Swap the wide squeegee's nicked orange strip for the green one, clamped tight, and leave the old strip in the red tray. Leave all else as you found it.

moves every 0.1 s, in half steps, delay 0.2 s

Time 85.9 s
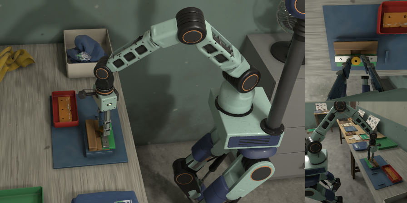C541 R474824587500600500439500580039e541698579

R500500500500390500500
R500500500500390500500
R502500500500388498500
R500500500498388498500
R500500500498390500500
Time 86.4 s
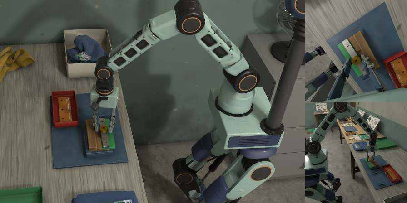C541 R473824587500600501401500487039e540696589

R500500500500390500500
R500498500500390500500
R500500502498390498500
R500500502500390498500
R500500500500388500500
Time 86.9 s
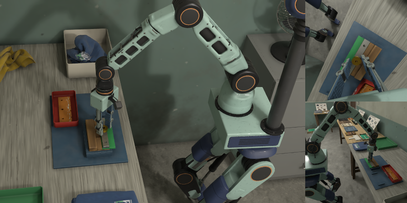C541 R473824587500600500462500408039e539695599

R500500498498390500500
R500500500498390500500
R500500500500388500500
R502500500500390498500
R500500500500390498500
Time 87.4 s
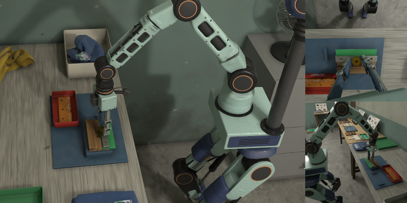C541 R473823587500600500561500421039e538696608

R500500502500390500500e493510544
R500500500498390500500
R500500500498390498500
R500500500500390500500
R500500500500388500500
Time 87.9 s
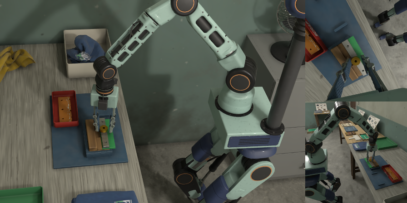C541 R473823587500600500599500513039e536699619

R500498500500390500500
R500500500498390498500
R502500500500390498500
R500500500500396500500
R500500500498434500500
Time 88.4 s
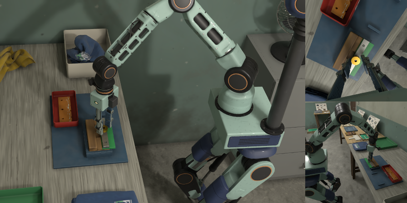C541 R473823587500600500538500592039e534704628

hold
R500500500500498500500
R500500498500500500481
hold
hold
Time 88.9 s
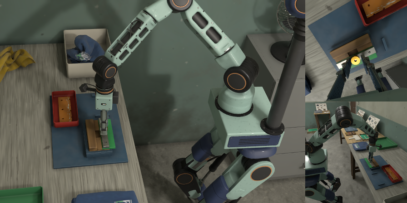C541 R473823587500600500500500600039e534706631

hold
hold
hold
R500500500500508500500
R500500500502548500500
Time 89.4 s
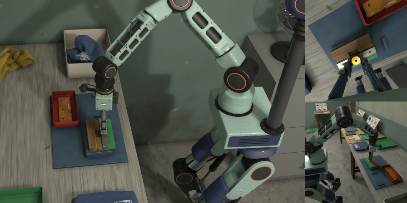C541 R473823587500600500500500600029e534706631

R500502500502588500500
R500502502502606500500
R500502502502610500500
R500502502502610500500
R500504502502610500500
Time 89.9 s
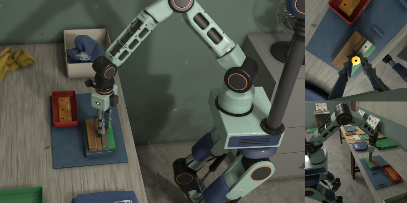C541 R473823587500600499560501580029e535701624

R500504502502610500500
R502504502502610500500
R502504502502612500500e505492467
R502504502502610500500
R502504502502610498500
